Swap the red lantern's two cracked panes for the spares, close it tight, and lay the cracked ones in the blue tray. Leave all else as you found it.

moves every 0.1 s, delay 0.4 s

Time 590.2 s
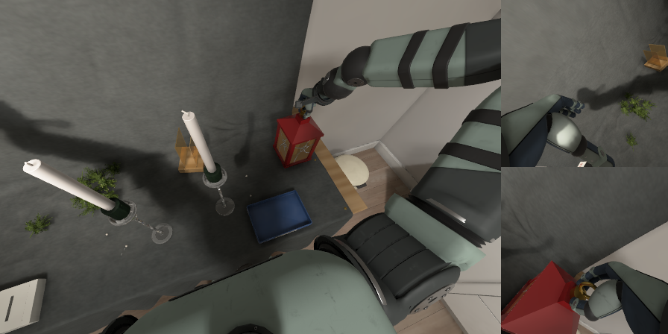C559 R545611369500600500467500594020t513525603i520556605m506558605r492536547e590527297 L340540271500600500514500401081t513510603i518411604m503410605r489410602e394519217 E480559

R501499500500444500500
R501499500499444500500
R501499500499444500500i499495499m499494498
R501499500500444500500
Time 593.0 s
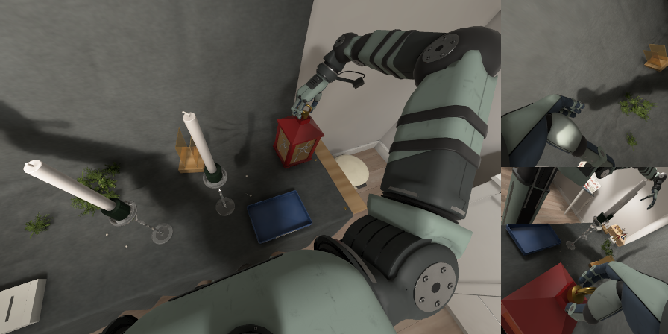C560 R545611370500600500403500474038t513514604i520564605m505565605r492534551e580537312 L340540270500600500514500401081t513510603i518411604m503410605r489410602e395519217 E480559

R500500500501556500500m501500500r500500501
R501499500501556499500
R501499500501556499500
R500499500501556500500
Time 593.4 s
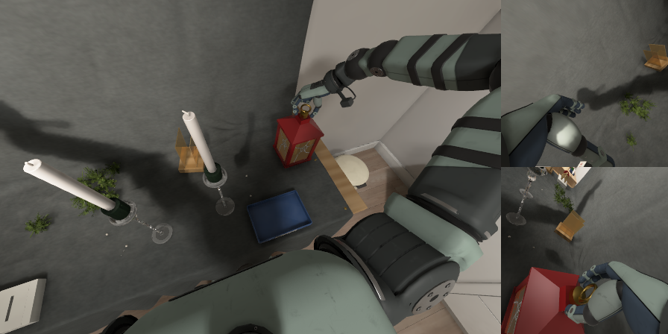C559 R545611370500600500416500554039t513513604i520565605m505565605r492534555e593532299 L340540271500600500514500401081t513510603i518411604m503410605r489410602e394519217 E480559

R500499500501555500500e452480518
R500499501501554499500
R500499500501555499500
R500499500501554500500
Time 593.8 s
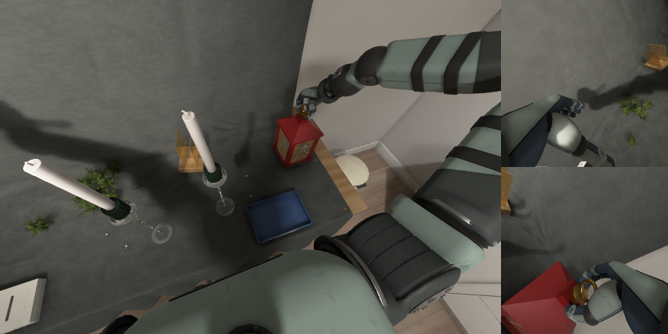C559 R545611370500600500483500599039t513513604i520565605m506565605r492534555e587525299 L340540271500600500514500401081t513510603i518411604m503410605r489410602e394519217 E480559

R500499499501544500500
R501499499500530500500
R502500499500516500500
hold
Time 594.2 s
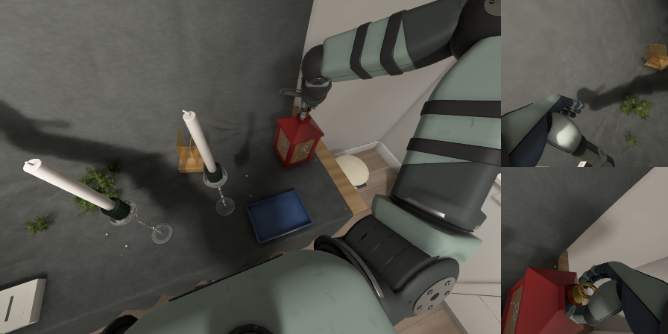C559 R545610370500600501559499581039t513513604i520565605m506565605r492534555e562521307 L340540271500600500514500401081t513510603i518411604m503410605r489410602e395519217 E480559

hold
hold
Rt500501500i500499500m500499500
Rt500505500i500496500m500495500
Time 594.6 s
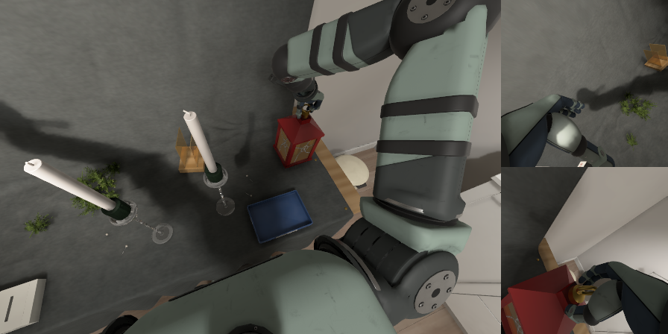C560 R545610370501600501579499561039t513513604i520565605m506565605r492534555e553523310 L340540271500600500514500401081t513510603i518411604m503410605r489410602e395519217 E480559

Rt500508500i500492500m500492500
Rt500511500i500490500m500490500
Rt500503500i500499500m500499500
Rt500506498i499498499m499498498r500500498
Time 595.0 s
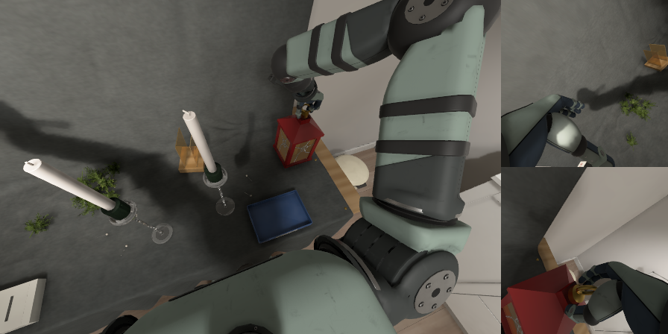C559 R545610370501600501579499561036t513514604i520564605m506564605r492534555e553523310 L340540271500600500514500401081t513510603i518411604m503410605r489410602e395519217 E480559

Rt501511496i499496498m499496497
Rt501513496i499494498m499494497r500500497
R501499499500498500500t501513496i499492498m500492498
R502499500500479501500t501512497r500500498
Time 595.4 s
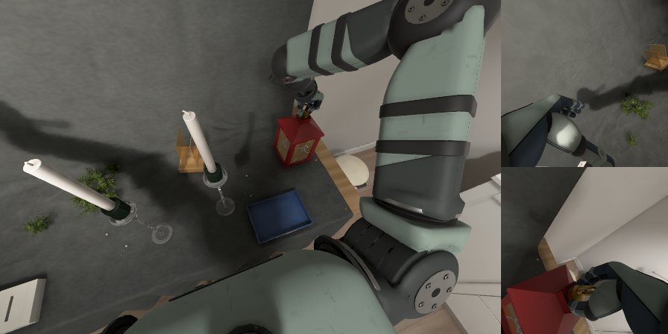C560 R545610370501600501579499561024t513521604i520558605m506559605r492534555e553523310 L340540271500600500514500401081t513510603i518411604m503410605r489410602e395519217 E480559

R502499500499457501500r500500498e547493486
R502500499500447501500t501513497m500494499r500500498
R501500499500446501500r500500498
R501500499500446501500
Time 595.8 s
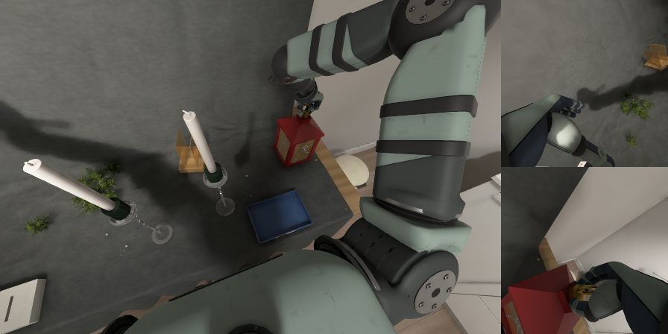C560 R545611370501600500571499570021t513523603i519557604m505557604r492534552e557522309 L340540271500600500514500401081t513510603i518411604m503410605r489410602e395519217 E480559

R500501499499446500500r500500498
R500501499500445500500
R500500499500444501500
R500500499500443501500i500494499r500501499
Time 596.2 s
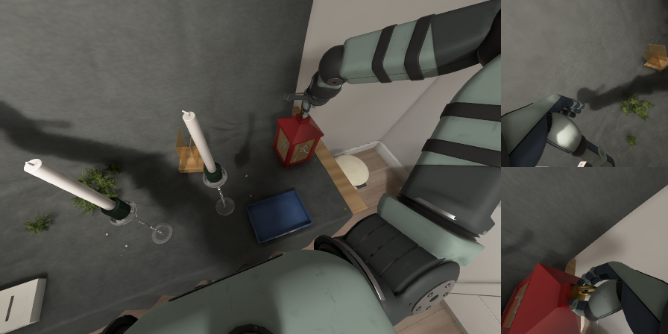C559 R545611370500600500500500600021t513523604i519557604m505556605r492534550e582524301 L340540271500600500514500401081t513510603i518411604m503410605r489410602e394519217 E480559

R499500499500443500500
R499500499500444500500
R500500499500444500500
R500499499500444500500t500514496r500501499
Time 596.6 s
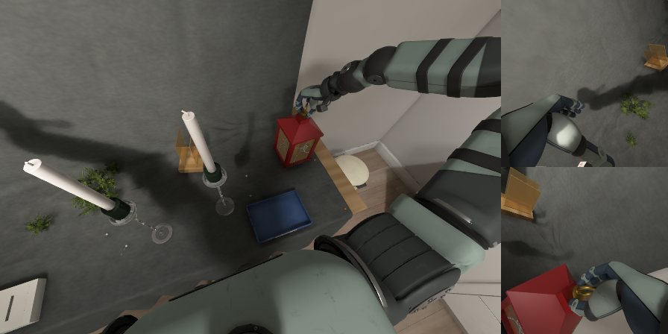C559 R545611370500600500427500569020t513523604i519556604m505556605r492534548e594532298 L340540271500600500514500401081t513510603i518411604m503410605r489410602e394519217 E480559

R500499499500444500500
R500499499500444500500t500516495i499492498m500493498
R500499499499444499500
R499499499499449499500
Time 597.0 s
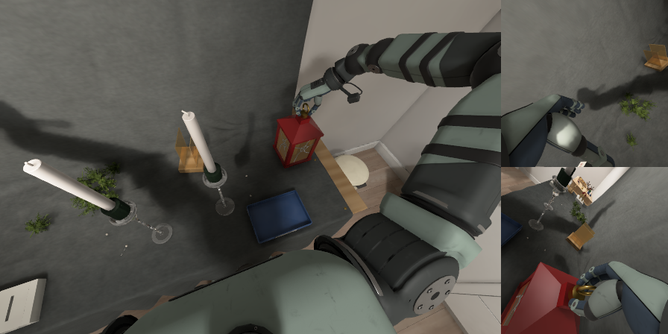C559 R545611370500600501400500492020t513523604i520556605m505556605r492535548e584535309 L340540271500600500514500401081t513510603i518411604m503410605r489410602e394519217 E480559

R499499499500457500500
R500499498500467500500e473512510
R500499498500476500500
R500498499500486500500
